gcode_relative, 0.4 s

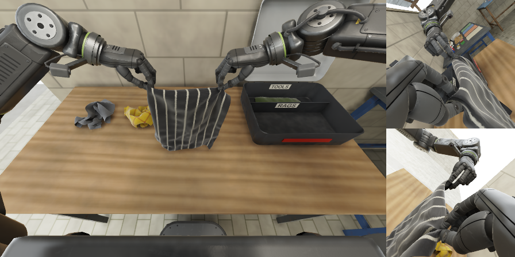R 448 -81 323, 3 37 -93, 8 92 38, 0, tips 14 38 102, 20 48 105, 5 45 104, -9 36 47, -18 35 43. L 448 119 322, 3 -37 -93, -9 92 -37, 0, tips 15 -37 103, 21 -48 106, 5 -44 104, -9 -36 47, -18 -35 43. Base. Head 0 52. Camera 129 0 550, 61 0 -79, 0 -100 0

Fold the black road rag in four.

T1 G91 G1 X7.3 Y-2.5 Z1.9
T2 G91 G1 X7.3 Y-3.3 Z1.7 A0.0 B0.0 C0.0 S0.2
